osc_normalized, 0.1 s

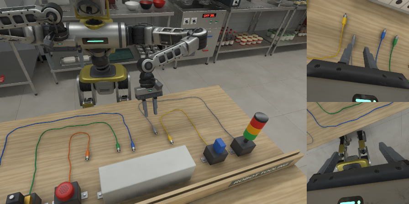R 241 -116 252, 0 0 -100, 0 -100 0, 110. L 426 224 103, 44 7 -89, 17 -99 0, 32. Base. Camera 989 98 687, -72 17 -67, 18 98 6

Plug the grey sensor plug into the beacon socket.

[0.000, 0.000, 0.000, 0.000, 0.000, 0.000, -1.00, 0.010, 0.028, -0.062, -0.006, -0.036, 0.010, 0.42, 0.000, 0.000, 0.000]
